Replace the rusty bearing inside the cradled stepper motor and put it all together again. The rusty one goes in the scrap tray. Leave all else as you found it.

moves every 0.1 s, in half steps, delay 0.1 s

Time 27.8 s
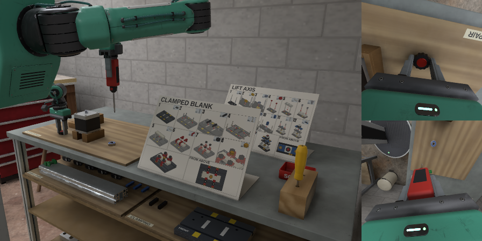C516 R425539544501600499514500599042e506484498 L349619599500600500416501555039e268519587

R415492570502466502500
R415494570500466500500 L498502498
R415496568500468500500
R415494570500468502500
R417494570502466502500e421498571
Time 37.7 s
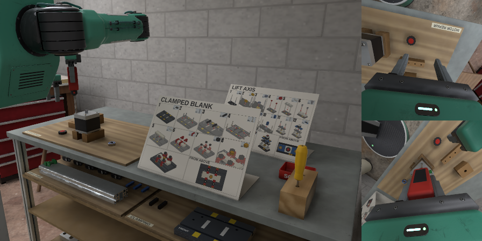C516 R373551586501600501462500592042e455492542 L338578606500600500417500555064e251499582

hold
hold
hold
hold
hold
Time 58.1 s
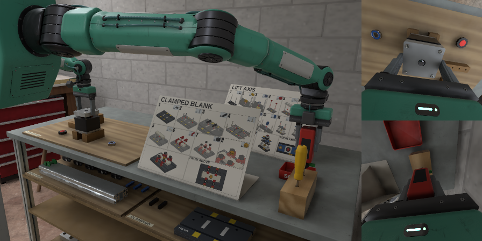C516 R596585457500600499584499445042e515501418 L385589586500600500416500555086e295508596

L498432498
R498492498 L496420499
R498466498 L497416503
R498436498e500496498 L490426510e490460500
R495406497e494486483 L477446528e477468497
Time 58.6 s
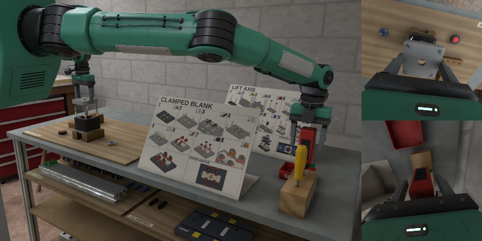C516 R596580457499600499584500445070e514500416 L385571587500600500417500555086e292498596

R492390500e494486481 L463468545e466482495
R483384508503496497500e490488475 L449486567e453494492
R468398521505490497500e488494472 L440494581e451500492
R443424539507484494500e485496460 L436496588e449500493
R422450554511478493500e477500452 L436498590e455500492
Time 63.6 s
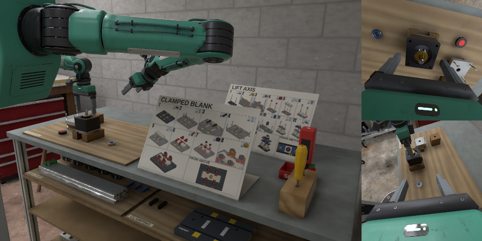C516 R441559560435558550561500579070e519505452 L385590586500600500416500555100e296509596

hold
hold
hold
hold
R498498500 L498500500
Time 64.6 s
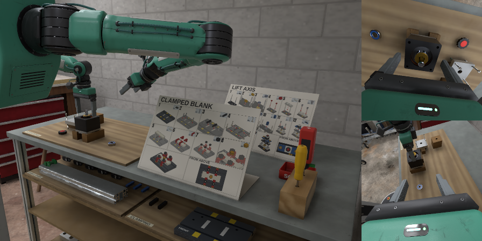C516 R438559562432555548558500582070e519506454 L385590586500600500416500555100e296509596

R422510546507478511500 L500498500500500500460
R409510553509476512500
R416508547507478513500
R436504533506484509500e478536566 L496496499500500500460
R467500516503492505500 L497486497500500500460
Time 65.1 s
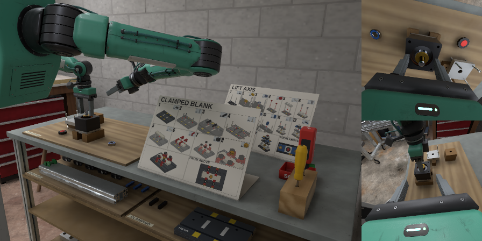C516 R420562573420546538543500590070e514518475 L385590587500600500416500555056e296509596

R488498503 L499470496500500500460
L499450496500500500466
L500434498
L500410500500500498500
R496500499 L498394500499498496500
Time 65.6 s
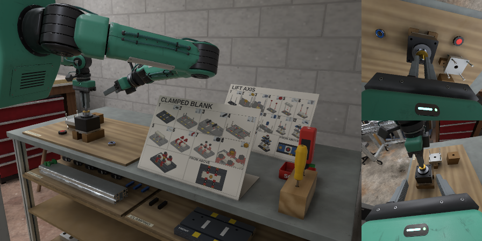C516 R419562574419545537542500591070e514518476 L385578587500600500417500555013e294503596

R480508504 L492406500493496489500
R464516512 L488436503489494480500
R446526522 L483468506486492472500
R433534529 L481482508483490471500
R429538530 L479490507483490471500
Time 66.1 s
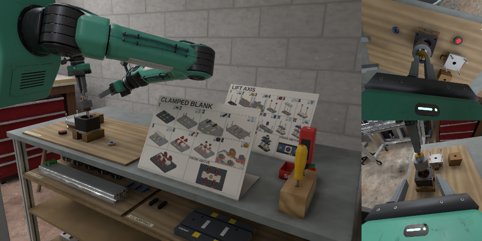C516 R408568578419545537541500591070e509522486 L382564588518598490415521549013e279501593

R434534527 L483490506485490470500
R447528520 L484490503485490470500
R462518515 L486490503488490474500
R481510506 L490490500493494485500
hold
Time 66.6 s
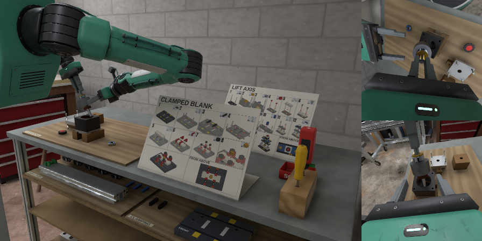C516 R396574584419546537542500591070e503525497 L379563589541589481419545538013e264507588

hold
L502494498500500498500
L500494498499500496500
hold
hold
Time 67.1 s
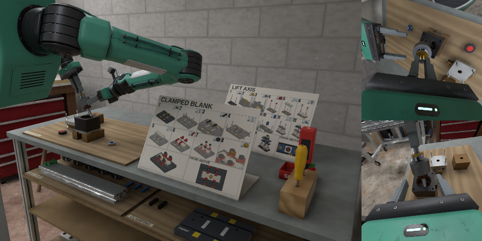C516 R396574584419546537542500591070e503525497 L379563590541589481419545538013e263507587

L499492496
hold
R501498496 L503492493
R501498494 L502492491
R501496494 L502492491
hold
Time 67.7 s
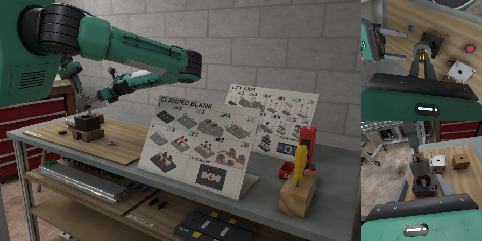C516 R396574583419546537542500591070e503525497 L379563589541589481419545538013e264507588

hold
hold
R488516501e489508515
R473532506
R462538513
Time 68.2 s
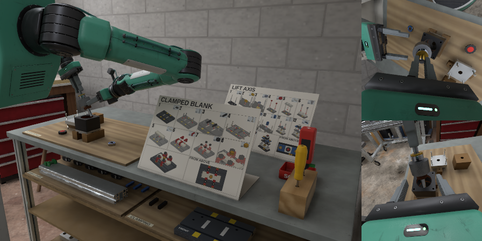C516 R393579585419546537542500591070e501526499 L379563589541589481419545538013e264507588

R460536515
R462526515
R466518512
R481510506
R494502499
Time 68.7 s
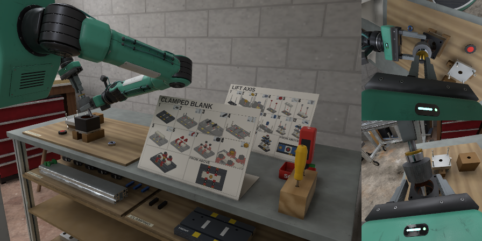C516 R385585588419546537541500591070e494531506 L379563589541589481419545538013e264507588

hold
hold
R499498496500500500460
R499498496500500500460
R499498496500500500460
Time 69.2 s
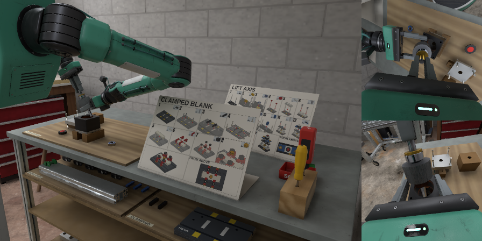C516 R385585588419546537541500591035e494531506 L379563589541589481419545538013e264507588

R501498496500500500460
R501496496500500500490
R501496496500500500490
R500496498502500500490
R500498498
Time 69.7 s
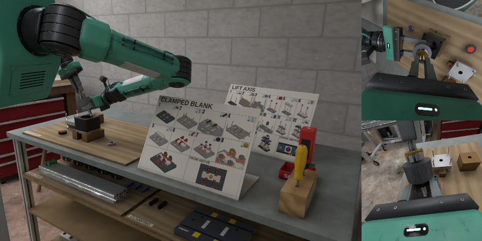C516 R385585588419546537541500591034e494530506 L379563589541589481419545538013e264507588

L499492496498500498500
R501498496 L499490496
R501500496500502500500 L500488498
R503502495 L498486498
R503504495 Le498492500
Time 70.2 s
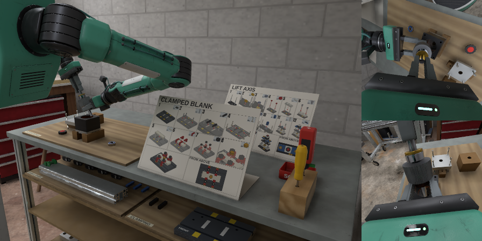C516 R385584588419545537542500591034e494531506 L379563589541589480419546538013e264507588

R505506495 L496484499
R505508495 L496482499
hold
L496482499
hold
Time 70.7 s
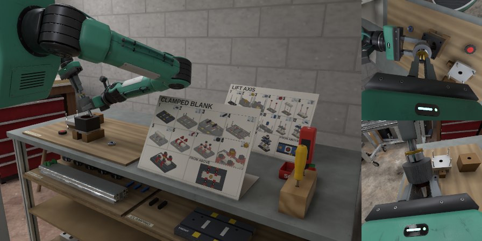C516 R385584588419545538542500591034e495532506 L379563589541589480419546538013e264506588

hold
R507510494 L496480501
R509512494 L494478501
L494476501
hold
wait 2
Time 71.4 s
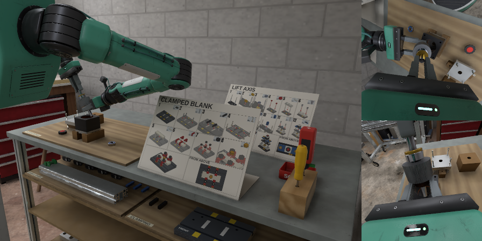C516 R385585588419544538542500591034e495532505 L379562589541589480420546538014e263506588

R503504495500500498538 L498486498500500498500
R501500496500500500500 L499490496
R497492497 L499494496
R497490497
R488474503 L499494496
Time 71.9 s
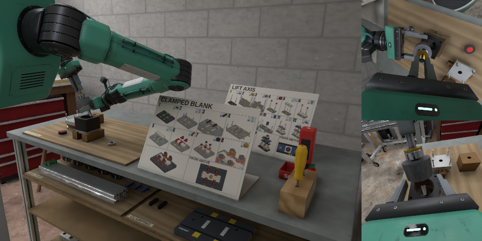C516 R385585588419544538542500591072e495532505 L379562589541589480419546538013e263506588

R481456506
R482464504
R494486499
hold
hold
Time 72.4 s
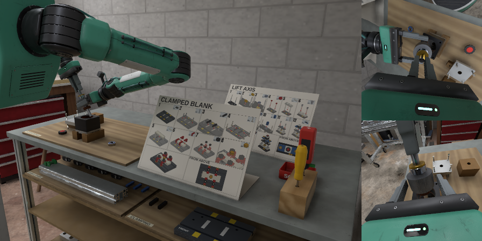C516 R382579589419544538542500591072e494527509 L379562589541589480420546538013e263506588

R501498496500500500460
R499496496500500500460
R499496496500500500460
R499496496500500500490
R499498496500500500490
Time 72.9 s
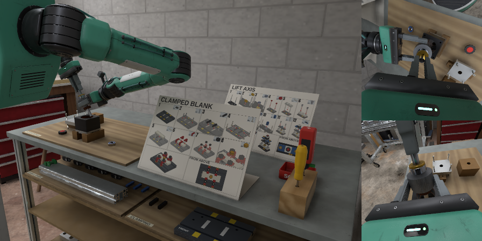C516 R382579589419545537542500591057e494527509 L379562589541589480420546538013e263506588

R499498496502500500490
hold
hold
R499496496500500500500 L501498496500500500540
L501498496500500500540
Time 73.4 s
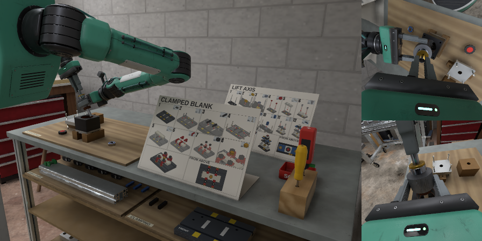C516 R382580589419545537542500591057e494527509 L379562588541589480420545538034e264506588

R500492498 L501498496498500500540
L499498496500500498525
L499500496500500500500
L499500496500500500500
hold
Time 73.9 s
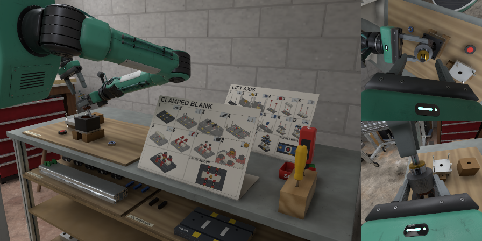C516 R382579589419545537542500591057e494526509 L379562588541589480420546538070e263506588

hold
L503506495
L510522492502500502500
L518538488505498503500
L522548487505498505500
L520548487505498505500
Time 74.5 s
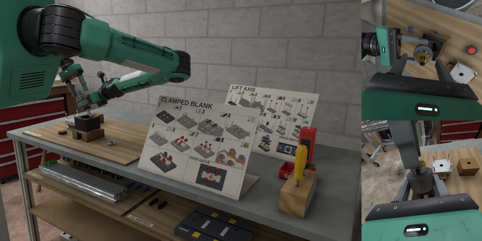C516 R382579589419545537542500591057e494526509 L381568587540590482419544538070e267509589

L516540488505500503500
L510526492505500503500
L505512493
hold
hold
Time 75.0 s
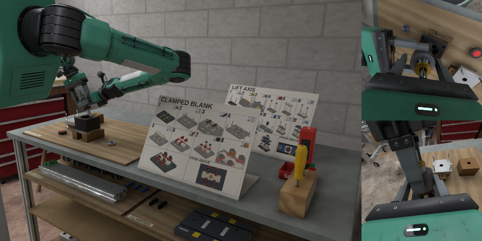C516 R382579589419545537542500591057e494526509 L384576586538591484417541539070e271512590

hold
hold
hold
L498498498
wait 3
L502498498500500500460
